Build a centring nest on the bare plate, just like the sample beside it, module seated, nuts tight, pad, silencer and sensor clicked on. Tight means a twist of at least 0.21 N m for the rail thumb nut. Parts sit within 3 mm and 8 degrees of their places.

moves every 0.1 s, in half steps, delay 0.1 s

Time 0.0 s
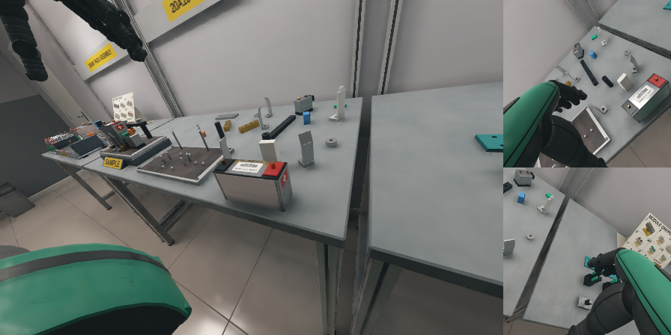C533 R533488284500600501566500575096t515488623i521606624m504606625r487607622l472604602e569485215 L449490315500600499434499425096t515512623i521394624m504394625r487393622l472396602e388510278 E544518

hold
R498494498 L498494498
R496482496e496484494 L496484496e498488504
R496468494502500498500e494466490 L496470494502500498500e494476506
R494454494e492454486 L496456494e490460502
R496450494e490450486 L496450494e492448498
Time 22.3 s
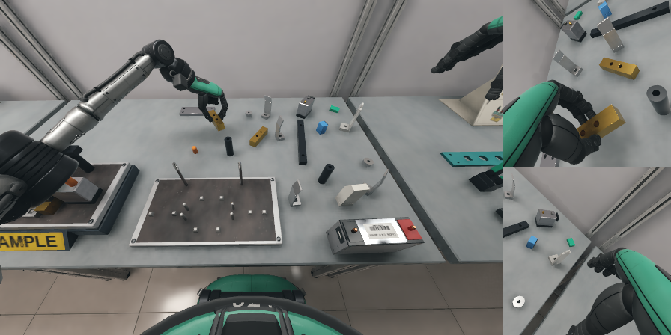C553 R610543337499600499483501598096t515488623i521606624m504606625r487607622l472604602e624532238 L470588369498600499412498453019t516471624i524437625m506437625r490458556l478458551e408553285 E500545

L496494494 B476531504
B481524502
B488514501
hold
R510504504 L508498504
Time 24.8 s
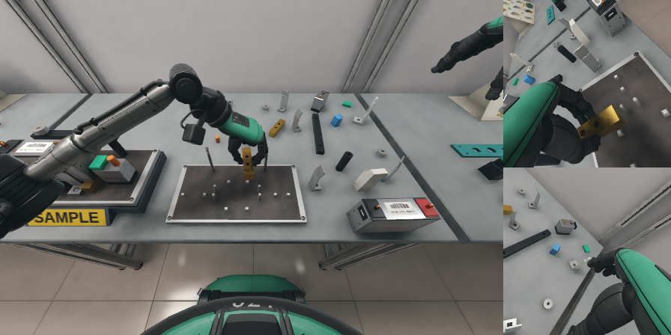C553 R610542338500600500483500598096t515488623i521606624m504606625r487607622l472604602e627532240 L500585316498600501400498494019t515471624i523437625m506437626r490457556l478458551e404559281 E500545

L525518447500512500500
L515524469500506500500
L505516486
L502502496
hold
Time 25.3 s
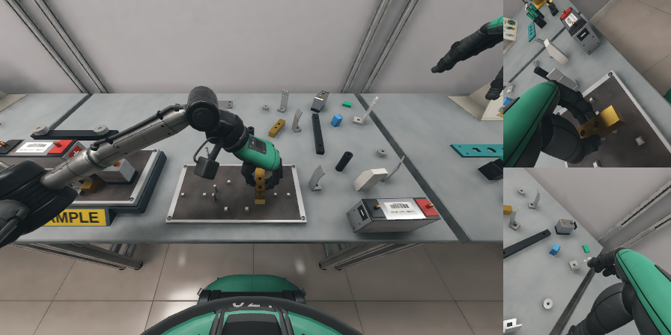C553 R610542338500600500483500598096t515488623i521606624m504606625r487607622l472604602e627532240 L506589303498600501400498503019t515471624i523437625m506437626r490457556l478458551e407563281 E500545

hold
L500498500502498500500
L500502500502496498500
L498508500t502480493i499509497
L498514500500498500500
L500518500
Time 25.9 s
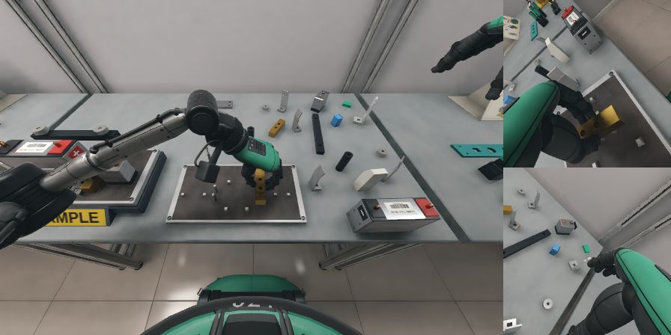C553 R610542338500600500483500598096t515488623i521606624m504606625r487607622l472604602e627532240 L506591303499600502400499501019t515471624i524437625m506437626r490457556l478458551e406564280 E500545

L500520500
L500526500
L500528500
L500524500
L500518500
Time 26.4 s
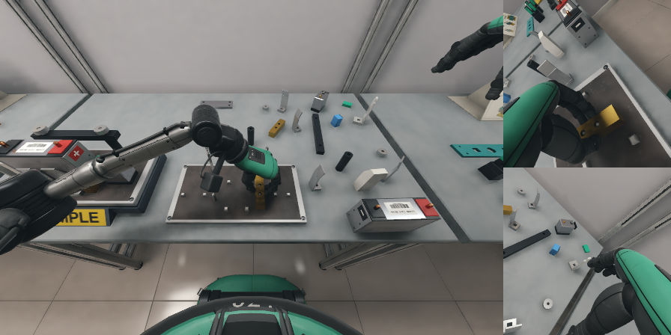C553 R610542338500600500483500598096t515488623i521606624m504606625r487607622l472604602e627532241 L506598303498600502400498501019t516471624i524437625m506437626r490457556l478458551e406566278 E500545

hold
L500502500
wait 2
L500504500t501490497i499505499m500505498
Lt500500501i500501500m500501500
Lt500501500i500499500m500499500
Lt500501500i500498500m500498500
Lt500501499i500497500m500497500
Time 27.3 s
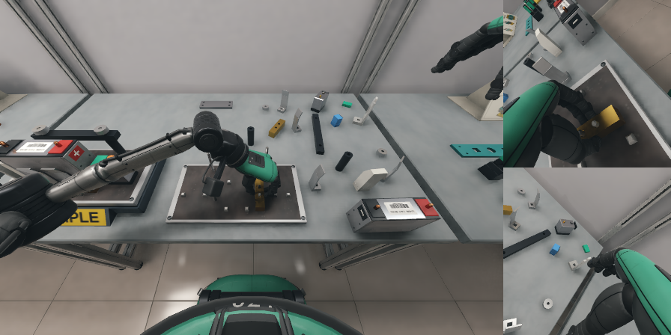C553 R610542338500600500483500598096t515488623i521606624m504606625r487607622l472604602e627533241 L507600304499600502400499501021t516473625i524437625m507437626r490457556l478458551e406567278 E500545

Lt500502500i500497500m500497500
Lt500506500i500494500m500492500r500502504l500501503
Lt500505500i500494500
Lr500502507l500502506
Lm500499500
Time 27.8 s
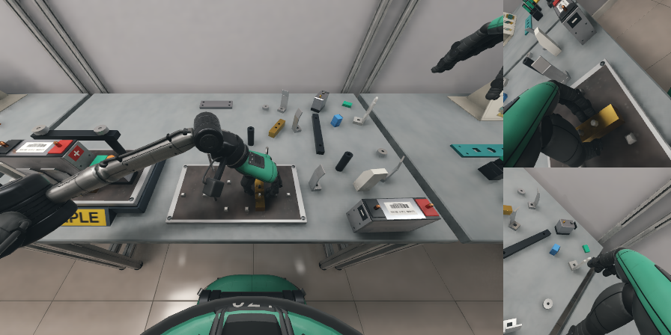C553 R610541338500600500483500598096t515488623i521606624m504606625r487607622l472604602e627532241 L506600303499600502400499501034t515478624i524430625m507429626r490459559l478459553e406567277 E500545

L500490500r500501504l500500503
L500476500r500500502l501500502
L500462500r500500502
L500454498r500500502
L500456498l500500501
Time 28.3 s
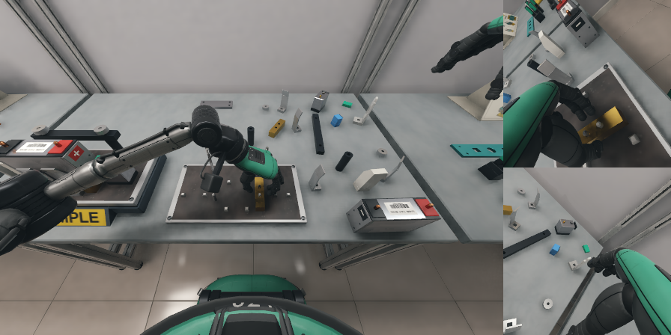C553 R610541338500600500483500598096t515488623i521606624m504606625r487607622l472604602e627532241 L506597304499600502400499501036t515479624i524428625m507428626r490460564l478460558e406566279 E500545

L500464500
L500476500
L500488500
hold
hold
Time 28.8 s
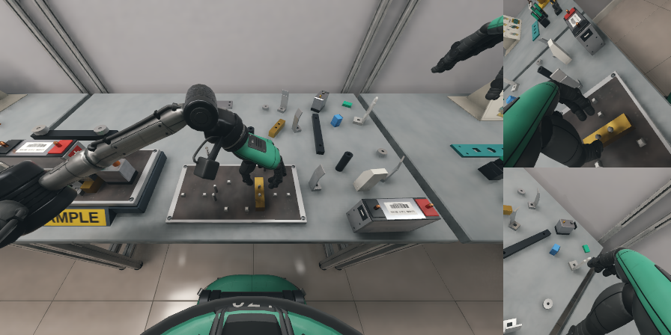C553 R610542338500600500483500598096t515488623i521606624m504606625r487607622l472604602e627532241 L506588303499600502400498501036t515479624i524428625m507428626r490460566l478461559e407563281 E500545

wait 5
B500500504
B500500517
B500500534
L498500500 B500500549
Le496492500 B501500559
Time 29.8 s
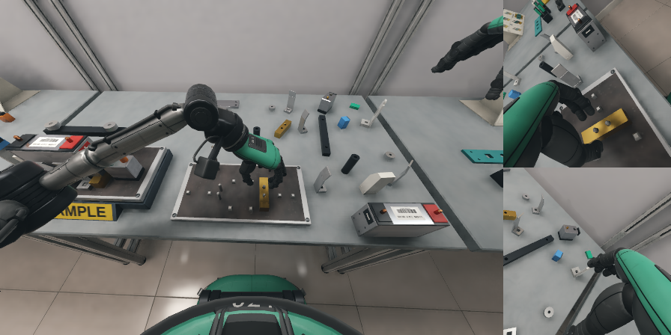C553 R610542338500600500483500599096t515488623i521606624m504606625r487607622l472604602e627532241 L506588304498600502400498501036t515479624i524428625m507428626r490460566l478461559e406563281 E500545

B501500563
B501500560
B500499553
B500499540
B500500523
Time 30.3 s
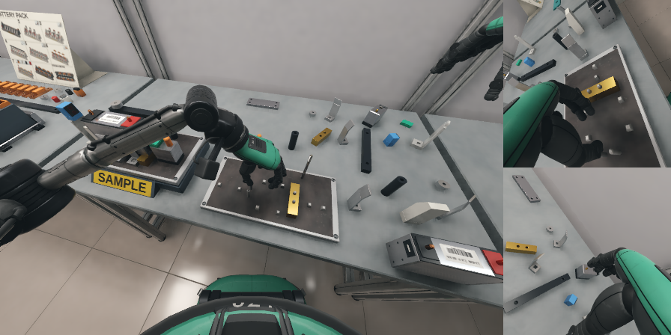C553 R610542338500600500483500598096t515488623i521606624m504606625r487607622l472604602e628533240 L507588303499600502400499501036t515479624i524428625m507428626r490460566l478461559e406562281 E500545

hold
hold
hold
hold
Ri501500500r500492501l500498501
Ri502500500m501500500r500462496l502480507
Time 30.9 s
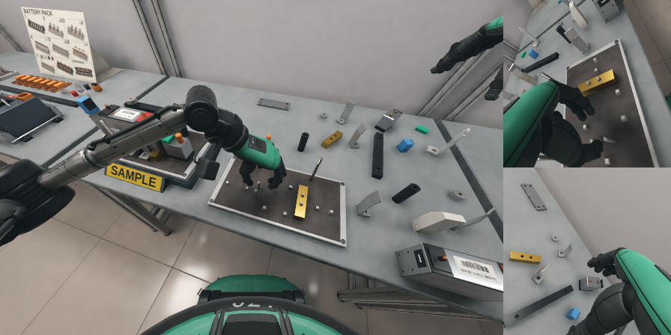C553 R610542338500600500483500598096t515488623i521606624m504606625r487607622l472604602e627533241 L506588304499600502400499501036t515479624i524428625m507428626r490460566l478461559e406562281 E500545

Ri502500500m502500500r502437471l505449498
Rm502500500r502447450l507438471
Rr502475452l505459452
Rr501496474l502486463
Rl500500486
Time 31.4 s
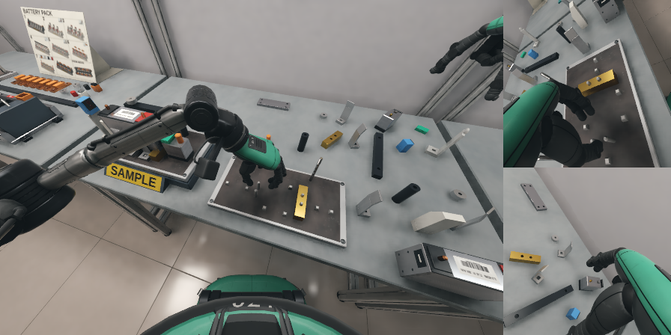C553 R610542338500600500483500599096t515488623i523606624m506606625r489540571l479537569e627533241 L507588304499600502400499501036t515479624i524428625m507428626r490460566l478461559e406562281 E500545

Rr500500498l501500498
R492506504500498500500t500505501i501491501m500494500r500500498l500501497 L488494503500496500500
R481518515500492500500t500511501i501486501m500489500 L470488509500490500500
R467532526500486500500t500511501i500486500m500488500l500501497 L447478519500482500500
R456544536500482500500t500513500i500489500m500488500 L427470526500474500500
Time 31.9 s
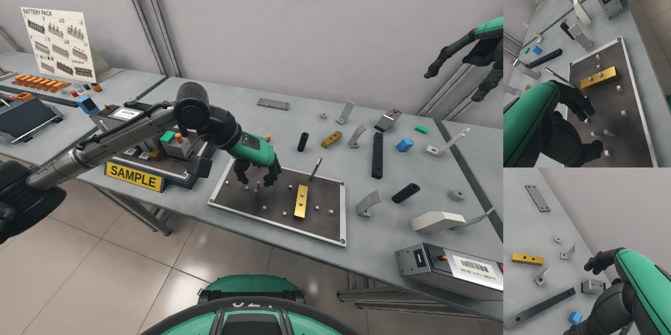C552 R607545340500600500479500598085t515496624i524594625m506598625r490540566l478539560e627533242 L502586305498600502400499496036t515479624i524428625m507428626r490460566l478461559e404561280 E500545

R446552543500478500500t500512500i500488500m500488500 L413466530500470500500
R440558547500474500500t500512500i500487500m500488500 L405462533500468500500
R438562549500474500500t500513500i500489500m500488500 L403460533500466500500
R438562549502474500500t500511500i500495500m500490500 L403460533498464500500
R440566549502474500500t500503500i500497500m500495500 L403460533498466500500
